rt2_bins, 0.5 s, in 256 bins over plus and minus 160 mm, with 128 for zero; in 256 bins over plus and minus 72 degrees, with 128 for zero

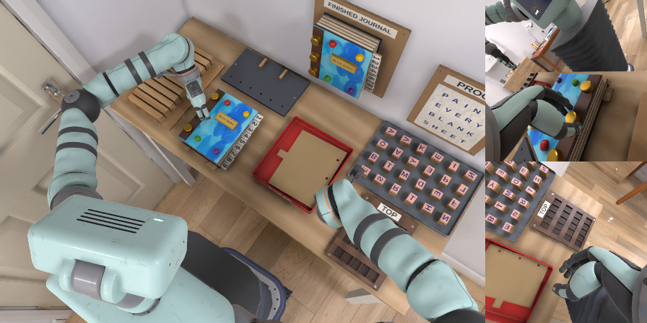R 394 -160 162, 29 64 -71, -28 -65 -71, 20, tips 13 23 104, 20 56 105, 5 56 105. L 486 280 62, -1 0 -100, 50 86 0, 25, tips 16 -20 105, 21 -58 105, 5 -58 105. Base. Camera 163 -223 1029, 24 29 -92, 54 -83 -12

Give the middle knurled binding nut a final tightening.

0 128 128 128 128 128 128 191 128 128 128 128 128 128 128 128 128 128 128 127 128 128 207 170 127 128 128 128 128 128 128 128 128 128 128 128
